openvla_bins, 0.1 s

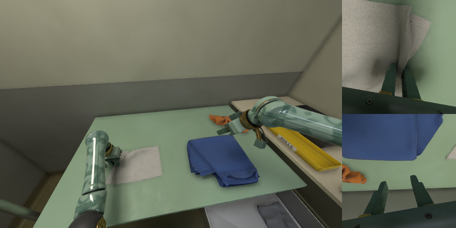R 242 73 519, -26 38 89, -87 31 -39, 44. L -298 271 615, 8 78 63, -99 12 -3, 12. Base. Head -8 38. Camera 1406, 0 -79 -62

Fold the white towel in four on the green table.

128 128 128 128 128 128 102 128 128 128 128 128 128 21 128 128 128 128 128
